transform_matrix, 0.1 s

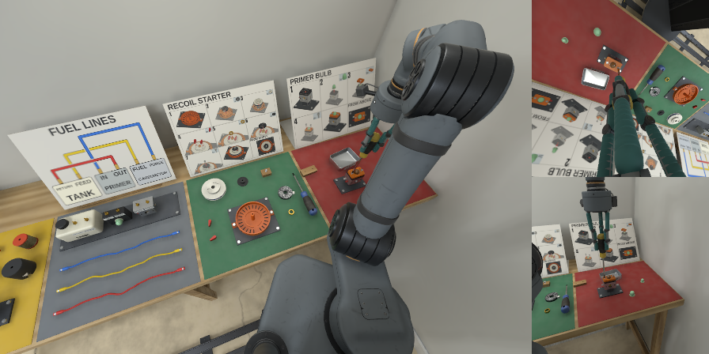R 547 32 241, 0 -1 -100, -94 -34 0, 31. Camera 5 192 771, 51 18 -84, 33 -94 0
matrix: 0.336 -0.942 0.000 0.547 -0.942 -0.336 -0.007 0.032 0.007 0.002 -1.000 0.241; gripper: 0.031

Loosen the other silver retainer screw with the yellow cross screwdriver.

matrix: 0.770 -0.637 -0.003 0.548 -0.637 -0.770 -0.006 0.032 0.001 0.006 -1.000 0.239; gripper: 0.015
